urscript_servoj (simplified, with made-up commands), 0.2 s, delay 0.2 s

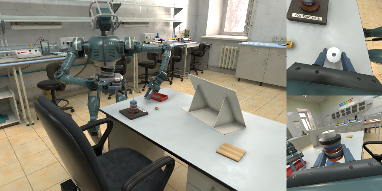R joints 51 21 -69 84 -37 10 -89, 554 106 208, 42 91 0, 91 -42 0, 45. L joints 57 88 -94 109 121 -37 -77, 349 331 46, 21 -57 -79, -94 -35 1, 45. Torso joints 373. Base. Camera 1824 99 618, -93 12 -35, 13 99 0
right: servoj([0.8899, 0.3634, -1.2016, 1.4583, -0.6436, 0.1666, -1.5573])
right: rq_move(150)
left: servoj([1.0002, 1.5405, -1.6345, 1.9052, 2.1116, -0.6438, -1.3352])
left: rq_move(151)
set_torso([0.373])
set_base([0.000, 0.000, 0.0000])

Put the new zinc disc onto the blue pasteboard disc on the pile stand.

right: servoj([0.8897, 0.3641, -1.2007, 1.4610, -0.6436, 0.1653, -1.5575])
right: rq_move(172)
left: servoj([1.1196, 1.5561, -1.4777, 2.0278, 1.9292, -0.7689, -0.8965])
left: rq_move(174)
set_base([0.000, 0.000, 0.0001])
